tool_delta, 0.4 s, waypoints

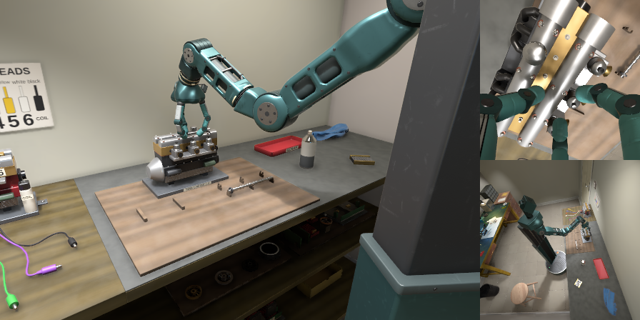R -150 258 871, 0 100 0, 59 0 -81, 40, tips 0 -28 153, 25 14 153, -25 14 153. Base. Camera 443, 1 37 93, 100 -2 0

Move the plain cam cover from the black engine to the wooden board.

R500500524500500500501t500500500i500500500m500500500 B500500500
